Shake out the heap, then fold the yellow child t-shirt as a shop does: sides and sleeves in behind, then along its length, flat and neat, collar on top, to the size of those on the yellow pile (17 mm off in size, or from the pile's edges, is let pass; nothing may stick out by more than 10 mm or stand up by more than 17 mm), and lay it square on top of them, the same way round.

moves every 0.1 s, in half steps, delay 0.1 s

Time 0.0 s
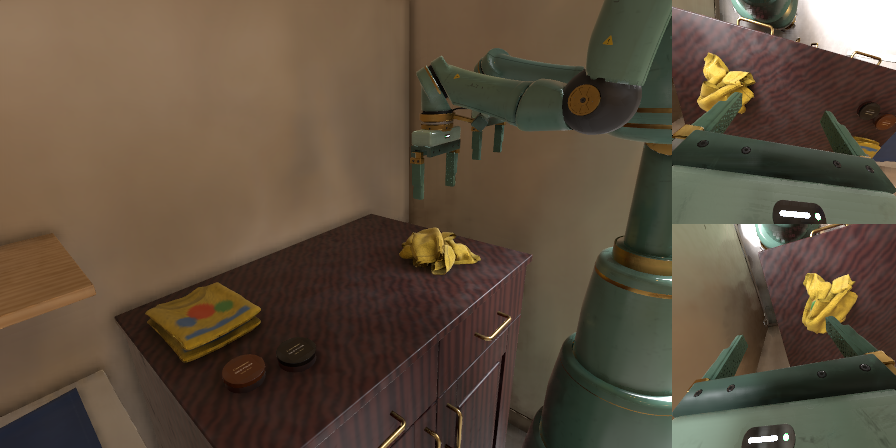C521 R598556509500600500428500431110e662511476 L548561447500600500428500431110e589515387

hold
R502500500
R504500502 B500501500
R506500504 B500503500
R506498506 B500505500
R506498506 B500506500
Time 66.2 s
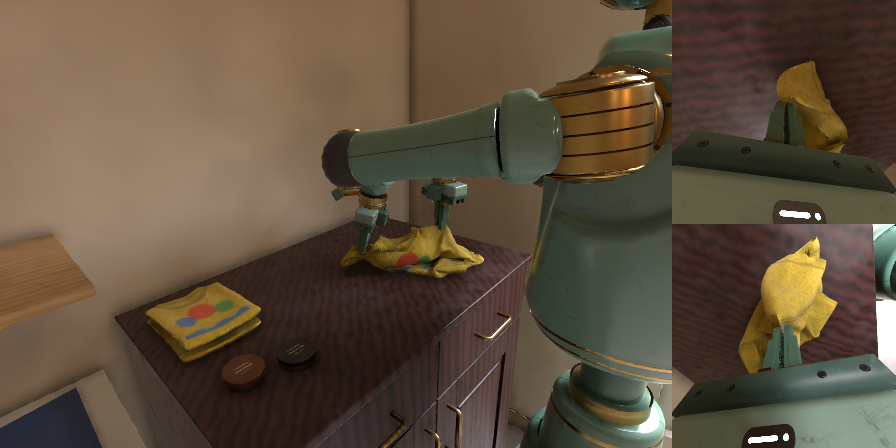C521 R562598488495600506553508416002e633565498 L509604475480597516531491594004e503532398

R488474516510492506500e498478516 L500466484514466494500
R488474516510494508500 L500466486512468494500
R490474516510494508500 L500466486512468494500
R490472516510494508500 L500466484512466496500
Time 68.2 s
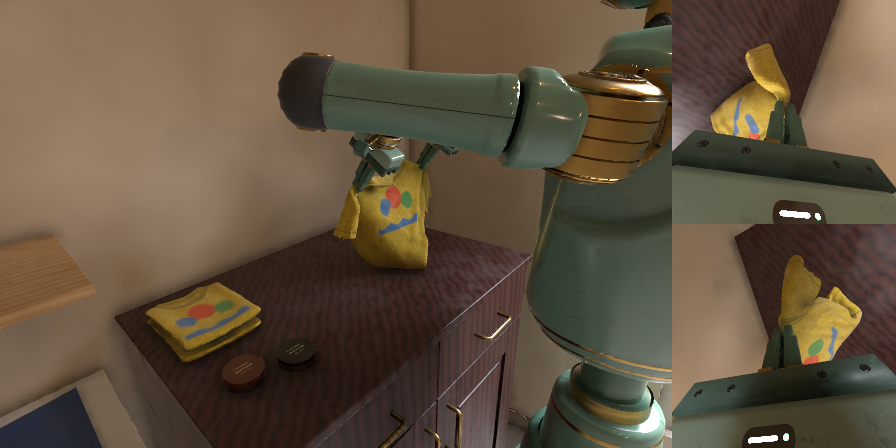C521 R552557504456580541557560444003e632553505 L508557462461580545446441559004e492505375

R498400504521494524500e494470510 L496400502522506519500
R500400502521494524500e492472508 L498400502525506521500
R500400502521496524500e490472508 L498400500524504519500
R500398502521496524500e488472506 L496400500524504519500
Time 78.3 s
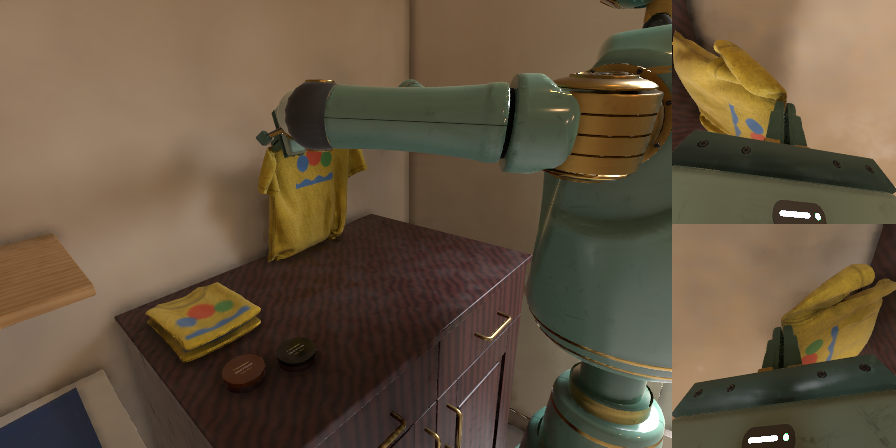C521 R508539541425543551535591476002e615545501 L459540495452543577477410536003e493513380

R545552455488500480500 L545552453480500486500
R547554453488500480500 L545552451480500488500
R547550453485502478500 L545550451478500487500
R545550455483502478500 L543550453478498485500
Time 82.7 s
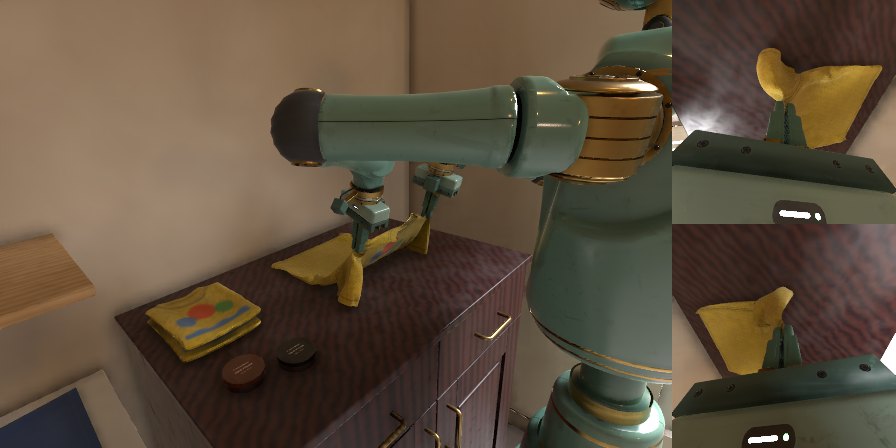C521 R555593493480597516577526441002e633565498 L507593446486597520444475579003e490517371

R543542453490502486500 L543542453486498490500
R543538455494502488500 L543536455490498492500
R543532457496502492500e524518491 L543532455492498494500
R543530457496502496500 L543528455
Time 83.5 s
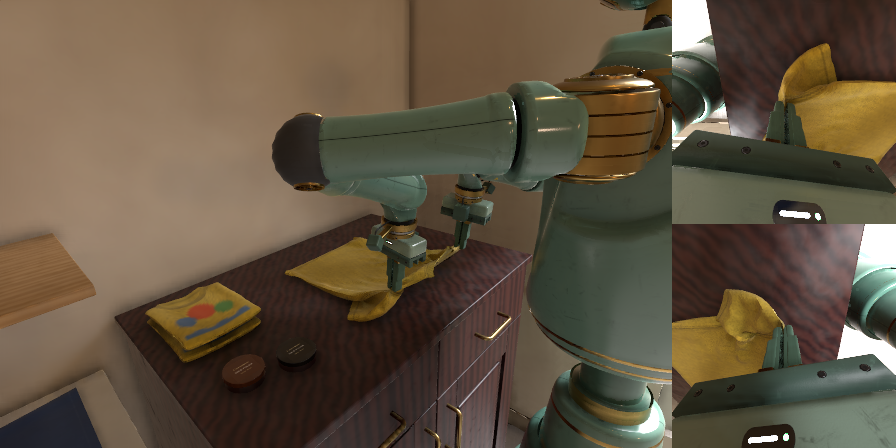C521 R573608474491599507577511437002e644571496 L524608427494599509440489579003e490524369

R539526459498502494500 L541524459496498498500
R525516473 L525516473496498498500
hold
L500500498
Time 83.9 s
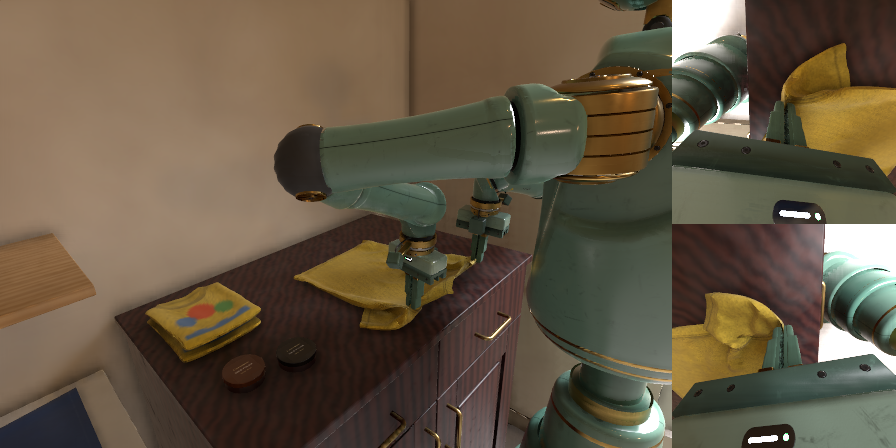C521 R580614466494600505576508436002e648574494 L532614420496600506439493579003e490527369

hold
hold
hold
hold
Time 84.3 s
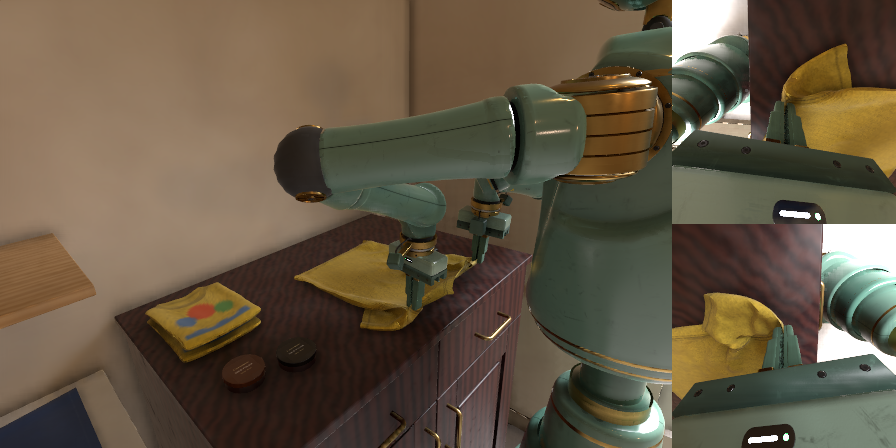C521 R580614466494600505576508436002e648574494 L532614419496600506438493579003e490527369

hold
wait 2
R504510498502502502500 L502510496502500502500
R506522496502502504500e518520482 L504522494504498504500
R508526494504502504500e521522477 L506526494504498504500
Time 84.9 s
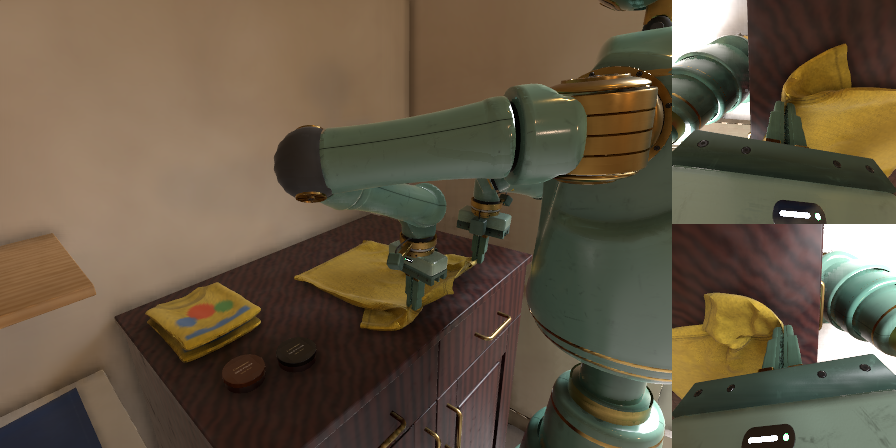C521 R581614466494600506576508436002e648575493 L532614419496600506438493578003e490528369

R508524496504502506500e520518480 L506524494506498504500
R506524496504502506500e520516482 L506524494506498504500
R506524496504500504500 L504524492504498504500
R504516498504500502500 L502516496
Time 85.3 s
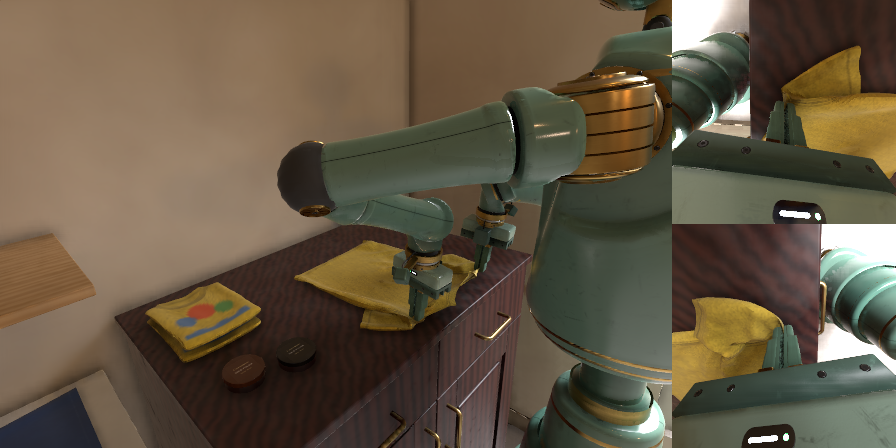C521 R582620465490599508575512435002e653579489 L533620418493599510437488577003e491532368

L500506498502500502500
R502500500
hold
R502498498500500500530 L502500498498500500530
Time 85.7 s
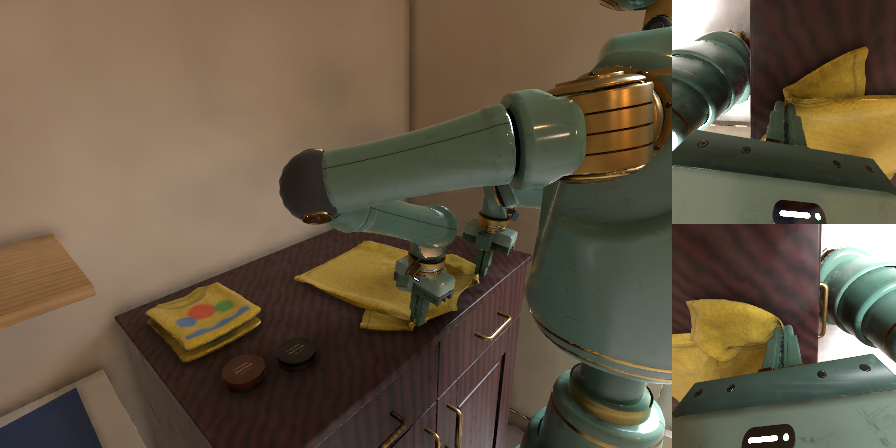C521 R582622465489599510575514435002e654580488 L534622418492599511437486577003e491534368

R504498496 L504498494
R508498492 L506496492
R508496492 L508496492
R506492494 L506492496
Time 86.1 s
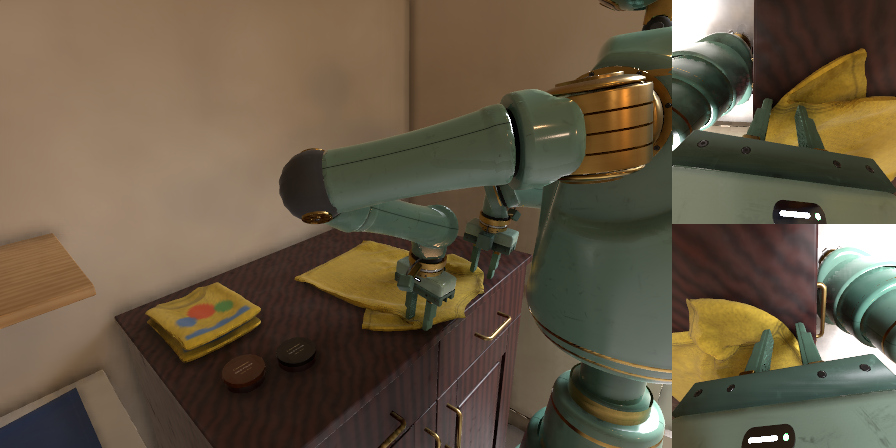C521 R583622464489599510575514435032e654580488 L534622417492599511438487577033e491534368

R502476500 L502476498
R500458504 L496458500
R498448504 L494448502
R498450504 L496450502
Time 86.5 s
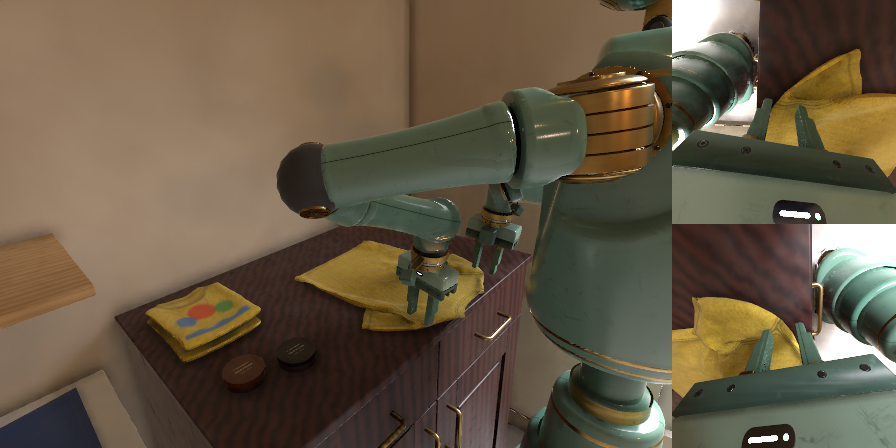C521 R584617464489599510575514435032e653578490 L534617416492599511437486577033e490531367

R498466502 L498466500
hold
hold
hold
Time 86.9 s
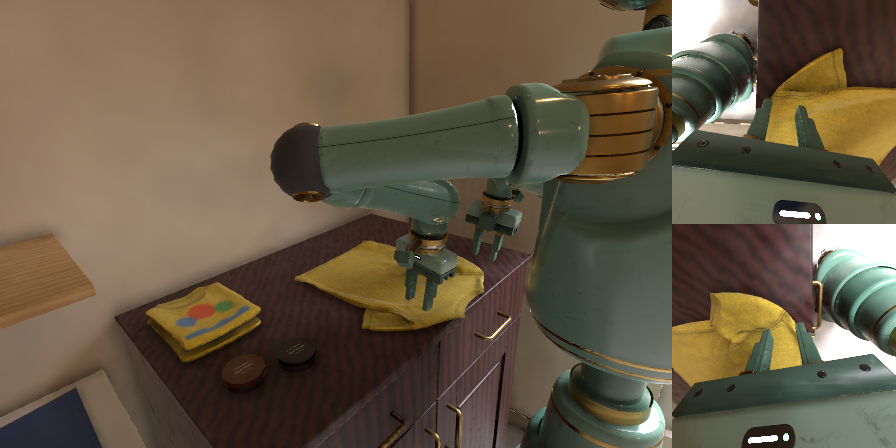C521 R583610465489599510575514435032e650574494 L534610417492599511437486577033e489526366

R492500514500486498495 L490498504498512500494
R483498526498472496500e496500500 L478498511498524498500
R477498533498466496500 L470498513496530498500
R475498533498466496500 L470498511496530498500
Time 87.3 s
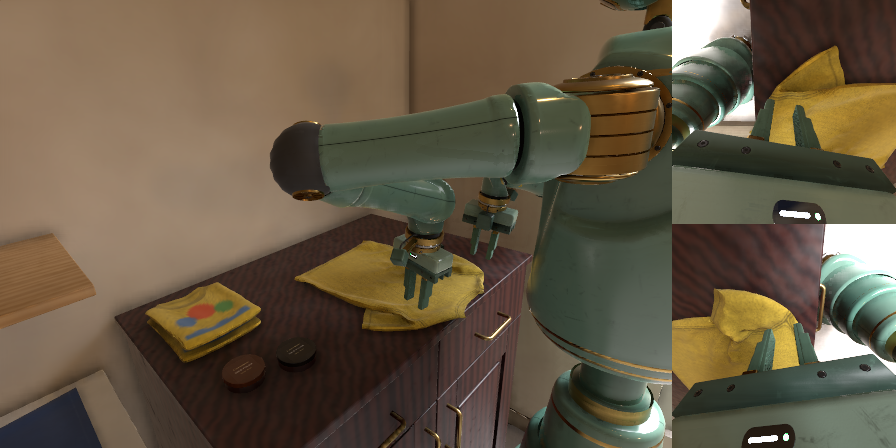C521 R582610467490599508581513443027e650574494 L532610418493599510444488582027e489525365

R477498533500466496500 L470498511496530500500
R477496533500466496500 L472498509496530500500
R477498533500466496500 L472498509496530500500
R477498533500468496500 L470498511496530498500
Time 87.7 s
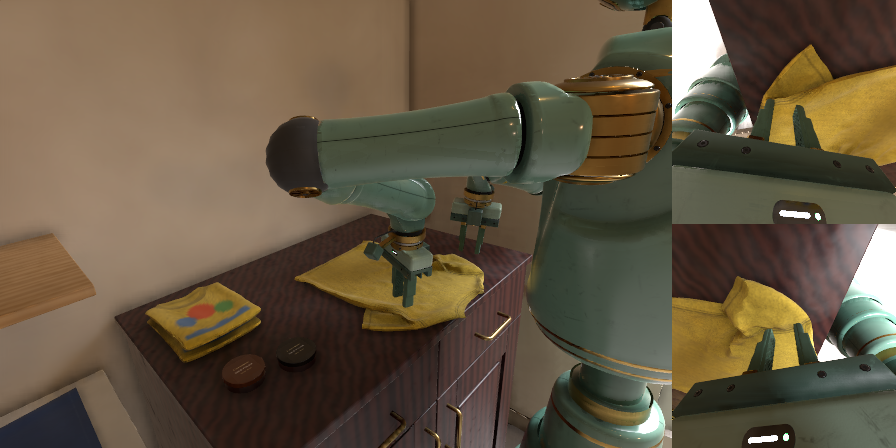C521 R576610474492600505593509464027e647573495 L526610420496600508463491593027e489524363

R479498533500466496500e482498498 L470498511496530498500
R479498533500466496500e480498496 L472498511496530500500
R479498533500466496500e478496499 L472498511496530500500
R477496533498466496500e476494501 L472498511496530498500
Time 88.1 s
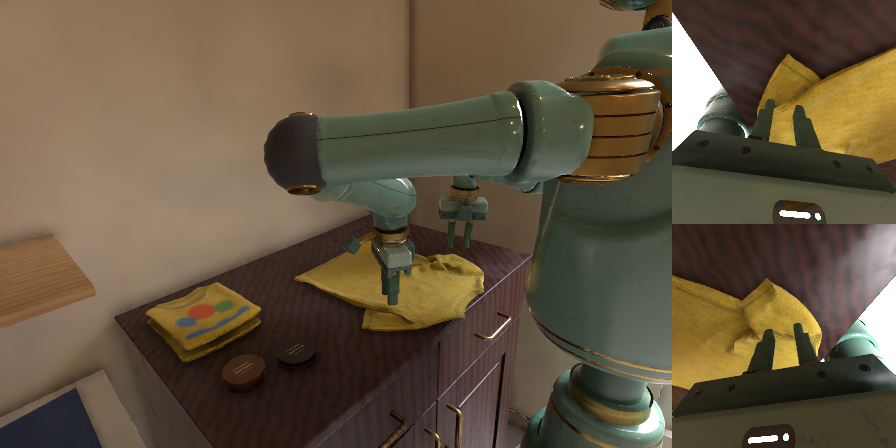C521 R572609481495600503599506488027e643572495 L519609422498600506484494599027e489522362

R477496533498466496500e474494501 L470498509496528498500
R477498533500466496500e474494499 L470498509494528500500
R479498533500466496500e472494499 L472498509494530500500
R481498530500470496500e474494499 L474496509496528500500
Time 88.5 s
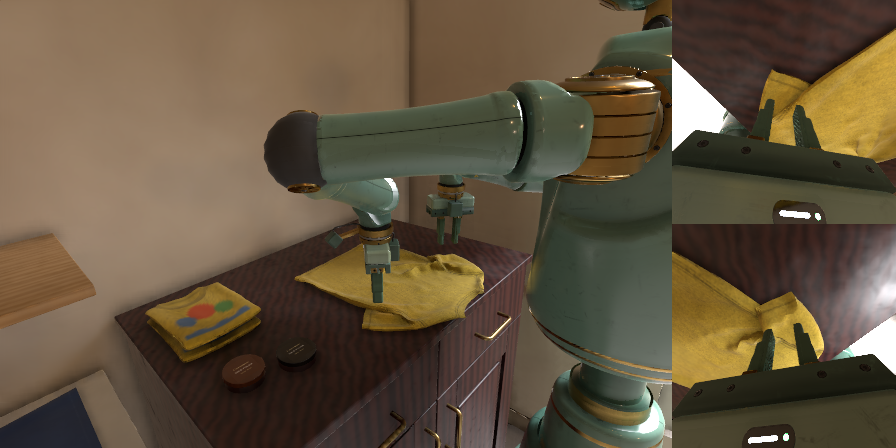C521 R567609488498600500599502513027e638571495 L513609424500600502505498600027e489522363

R486498518500480498500 L482498506498518500500
hold
hold
hold
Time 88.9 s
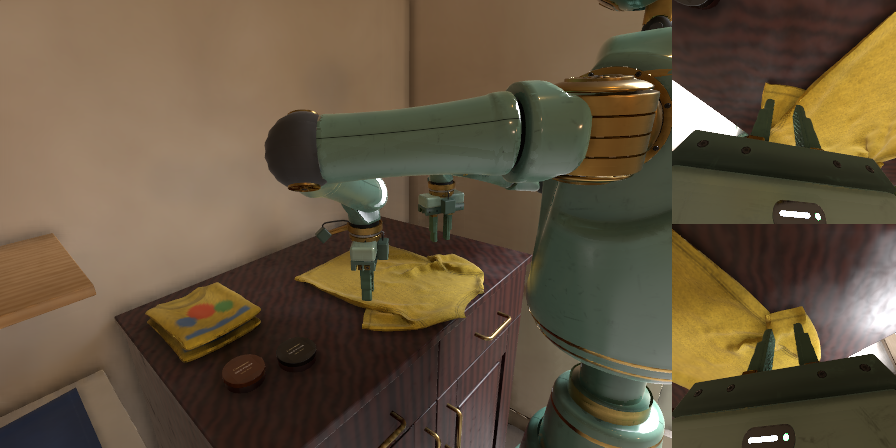C521 R564609492500600500596500528027e635570495 L509609425500600500519500598027e489522364

hold
hold
R506522502500498500500 L502520498500498500500
R514542504 L504542496500494500500
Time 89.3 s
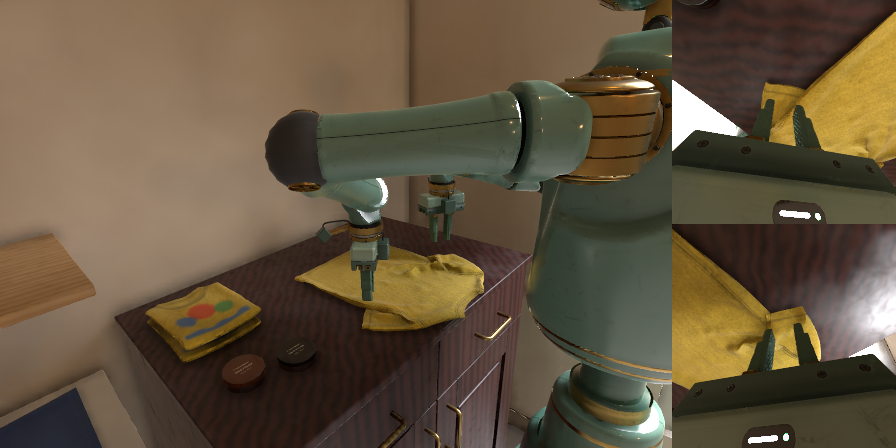C521 R564609492500600500596500528027e635570494 L509609425500600500519500598027e489522364

R516554504500496500500 L504554496500492500500
R514550504502496500500 L502550498500494500500
R508538500 L502538498500496500500
R504526500 L502526498
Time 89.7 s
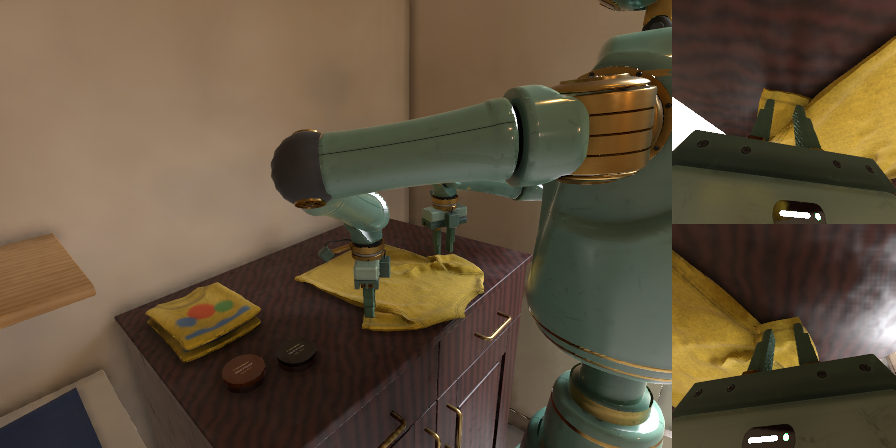C521 R566619493500600500595500530027e638575491 L510619425500600499515500599027e490528365

R502520500 L502518500
R502516500 L502516500
R500510498 L500510500
hold
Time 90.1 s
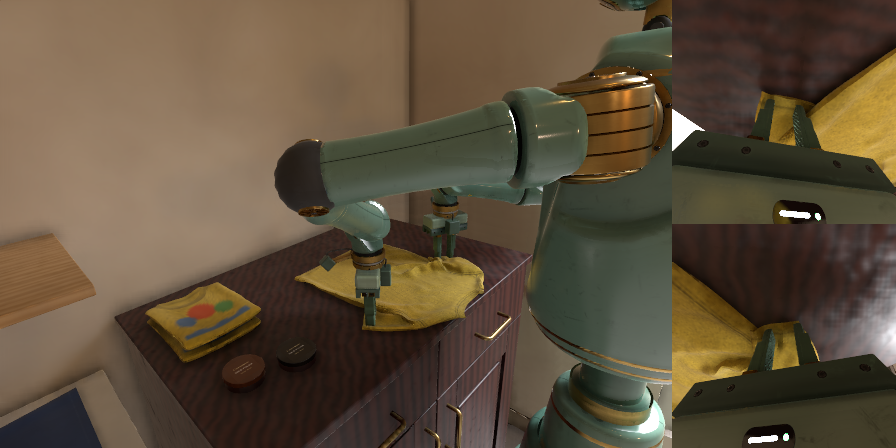C521 R567624493500600501595500531027e639577489 L510624425500600499514501599027e490531366

hold
hold
R500500500498500500497 L500500500500500500497
hold
R500502500500500500497 L500502500502500500497
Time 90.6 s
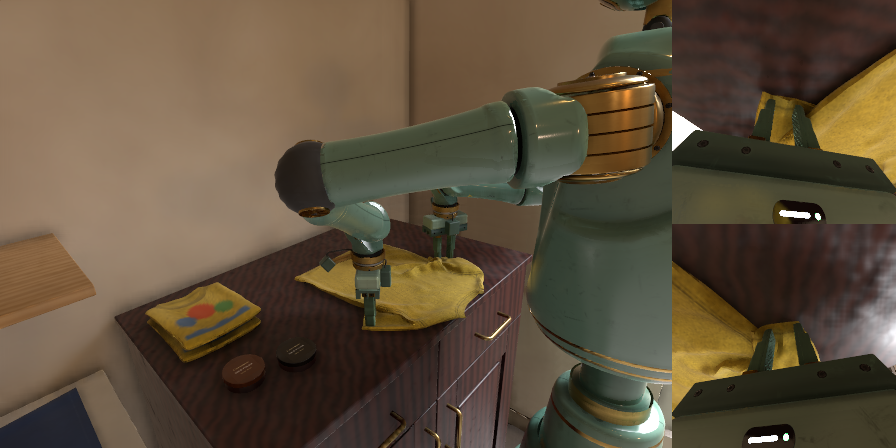C521 R567624493500600500595500531025e639577489 L510624425500600500514500599024e490531366

hold
R502500500500500500497 L500502498500500500497
hold
R500502502500500500497 L500502500500500500497
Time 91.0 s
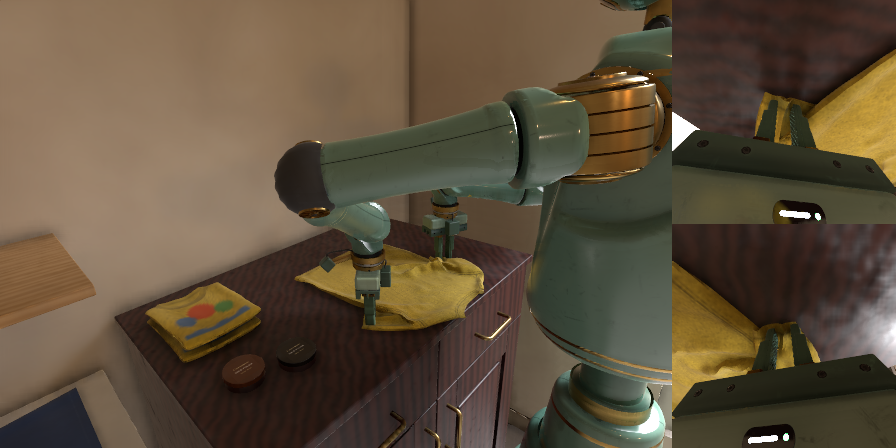C521 R567624493500600500595500531020e639577489 L510624425500600500514500599019e490531366

R500502500
R500500500500500500497 L502502500500500500497
hold
R500500500500500500497 L502502500500500500497
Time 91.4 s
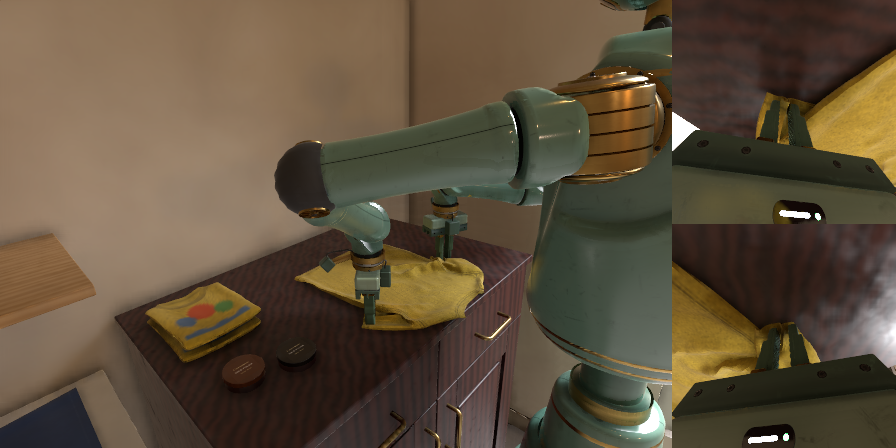C521 R567624493500600500595500531014e639577489 L510624425500600500514500599013e490531366

hold
R500500500500500500497 L500502498500500500497
hold
R500500500500500500497 L500502500500500500497
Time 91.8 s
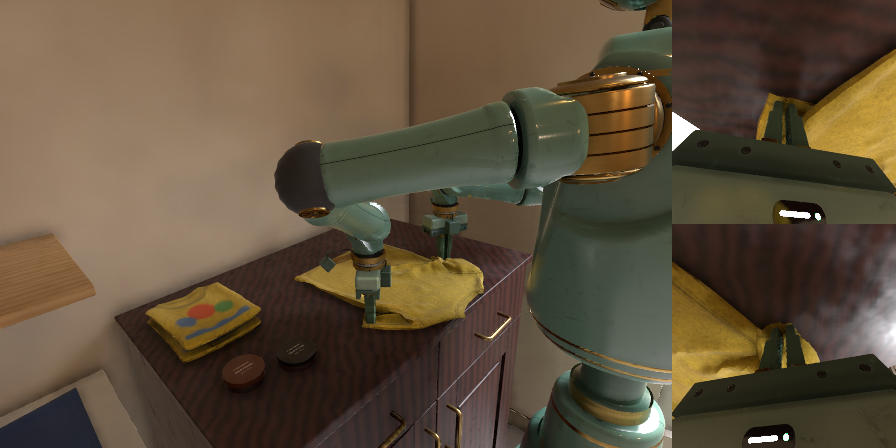C521 R567624493500600500595500531008e639577489 L510624425500600500514500599006e490531366

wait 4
R500502500500500500506 L502502500500500500506
hold
R500502498
hold
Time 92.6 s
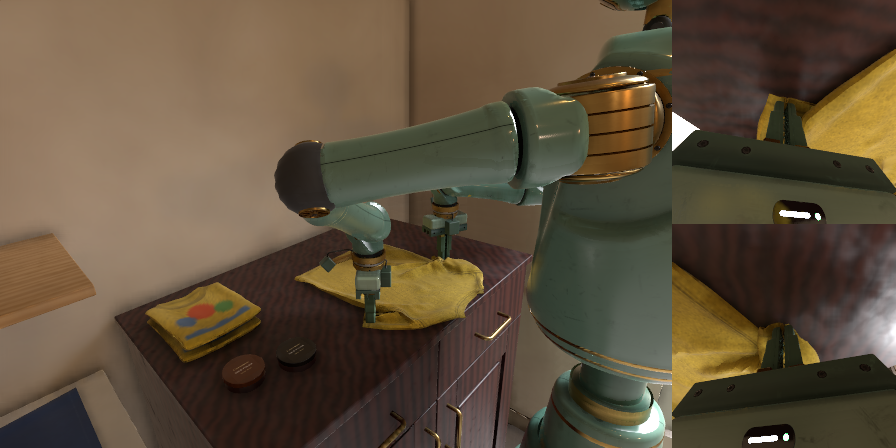C521 R567624493500600500595500531004e639577489 L510624425500600500514500599004e490531366

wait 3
R506486500500506500490e504500500 L500486496500496498490
R512472500500510500500e510496506 L498470492500492498500
R516462502500514500500 L496462490500490500500
R518464502500516500500 L496464490498490500500
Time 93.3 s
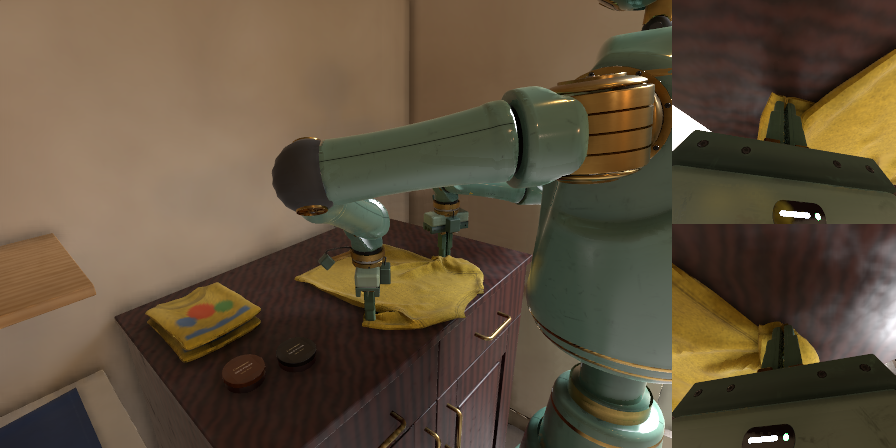C521 R568621493499600500596500527004e640577489 L510621424501600501511499599003e490529364

R524476501500522498500 L494476484498484500500
R532492499500528498500 L491492478500478500500
R536498499500530500500 L487500472500474500500
R536500499500532500500 L489500472500474500500
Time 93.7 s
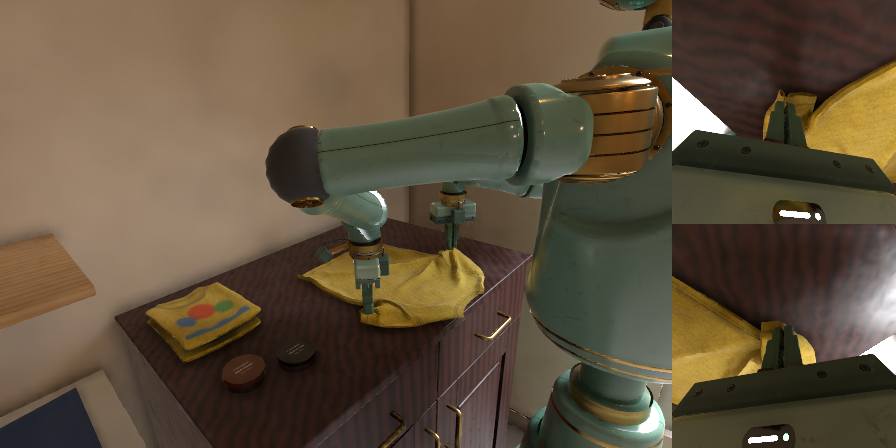C521 R573616494500600500599500512004e644574493 L508616421500600500500500600003e489526360

R534500499500532500500 L489498472498474500500
R534500499500530498500 L489500474498476500500e498488480
R522500501500518498500 L494500484500486500500e500494490
R508500500
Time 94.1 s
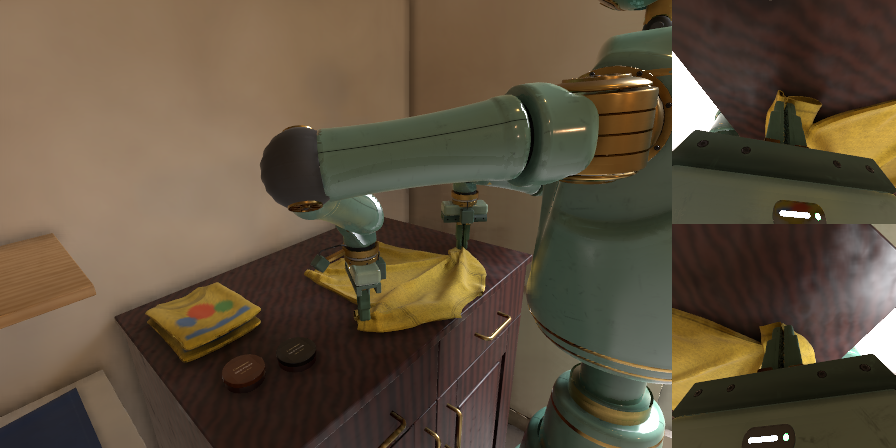C521 R580616493500600501599501489003e652574494 L506616415500600500481500598003e488525355

R500500500500502500500
R500500500
hold
hold
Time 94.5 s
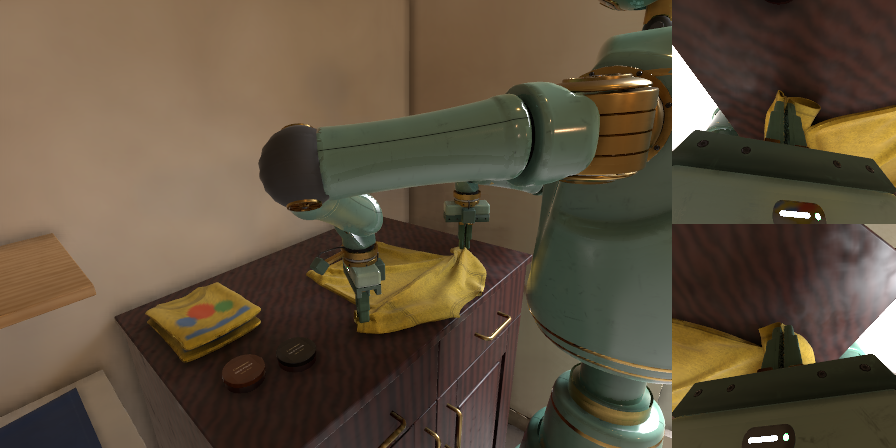C521 R581617493500600501599500486003e652574494 L506616415500600500480500598003e488525354

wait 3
R498508500500496500500 L500508500500502500500
R496516500500494500500e496514486 L500516504500506500500
R496520500500492500500 L500520506500508500500
R496518500500492500500 L500518506500508500500
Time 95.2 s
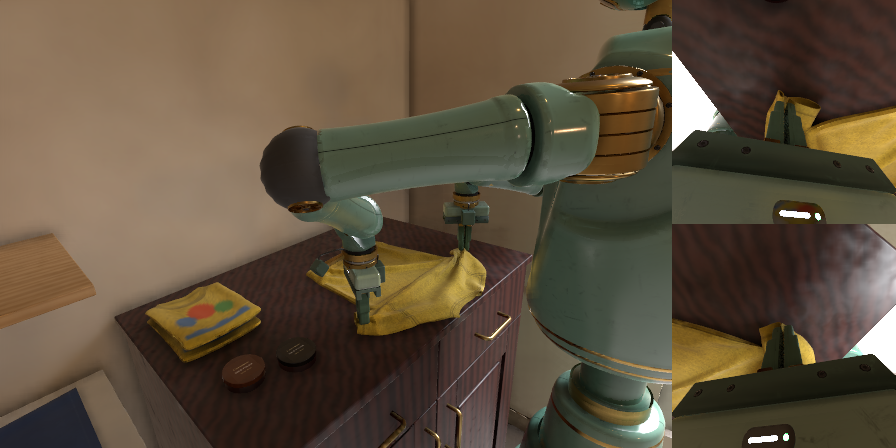C521 R580618494500600500599500488003e652575493 L506618415501600500482500598003e489526355

R494518500500492500500 L500518506500506500500
R496518500500492500500 L500518504500506500500
R498512500 L500512502
hold
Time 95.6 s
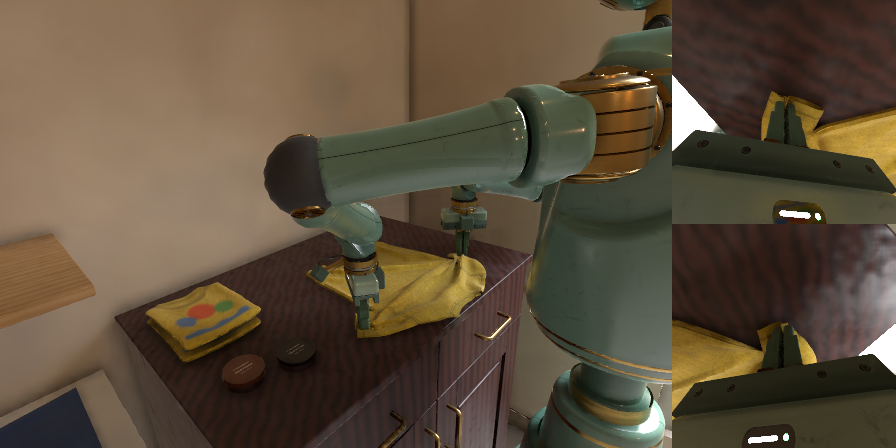C521 R579622494500600500600500494003e651577491 L506622416501600500487500599003e489528357

hold
L500498500500502500500
hold
hold
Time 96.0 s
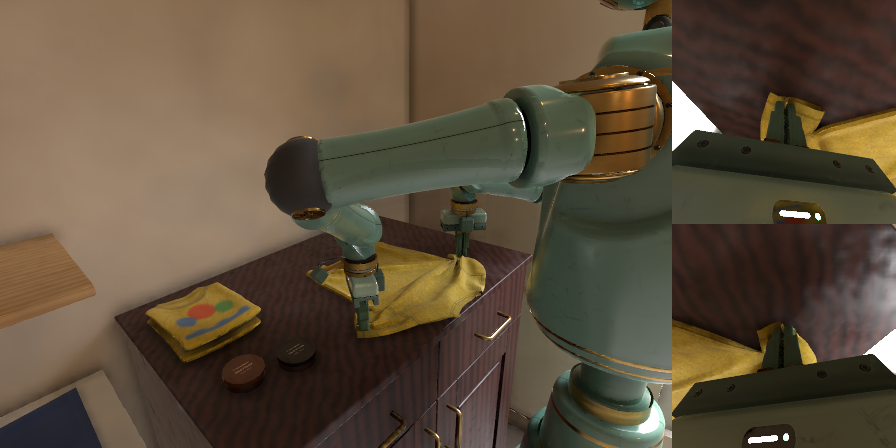C521 R579623494500600500600500495003e651577491 L506623416501600500488500599003e489529358

R500498500500500500529 L502500500500500500530
hold
hold
L500498498500500500497
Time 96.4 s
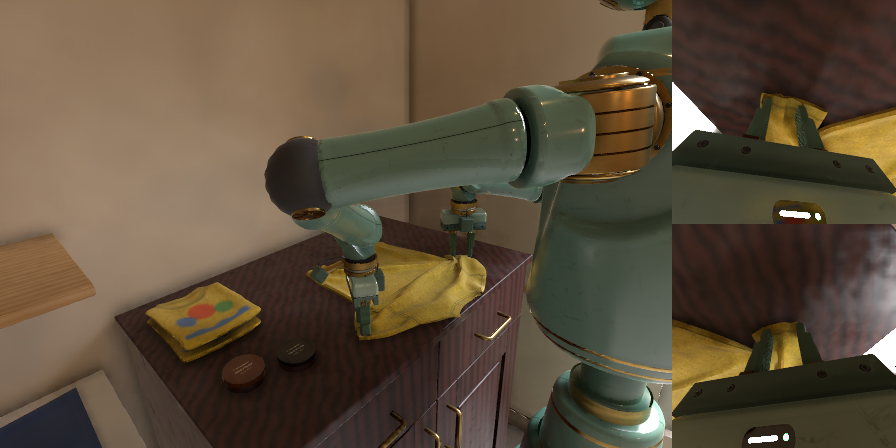C521 R579623494500600500600500495033e651577491 L506623417501600500488500599033e489529358

L500498498500500500490
hold
L500500500500500502510
hold
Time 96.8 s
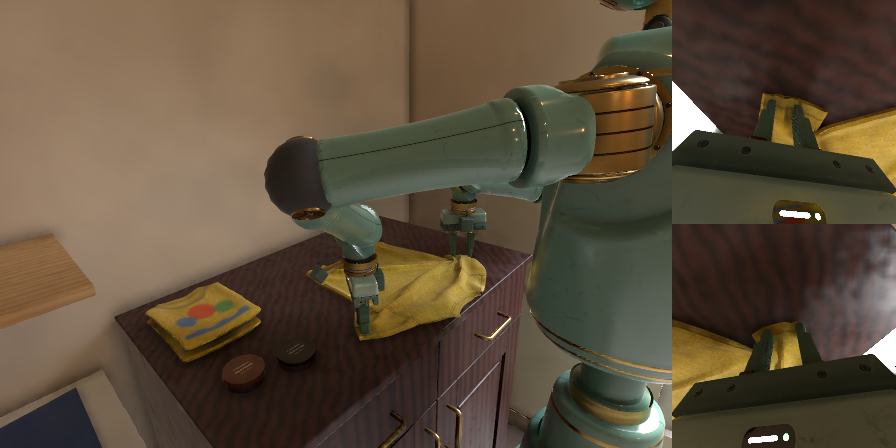C521 R579623494500600500600500495032e651577491 L506623416501600500488500599023e489529357

L500500500500500500500
hold
hold
hold
